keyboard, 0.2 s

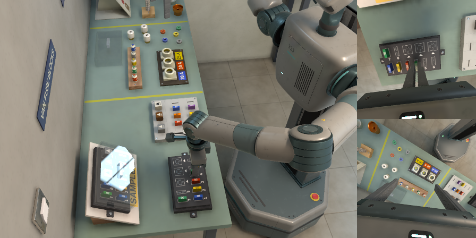R -83 875 1328, 0 100 0, 46 0 -89, 128. L 53 1113 677, 0 100 0, -11 0 99, 8. Camera 1174, 0 77 63, 100 1 0

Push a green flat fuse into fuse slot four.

L> f5 x8
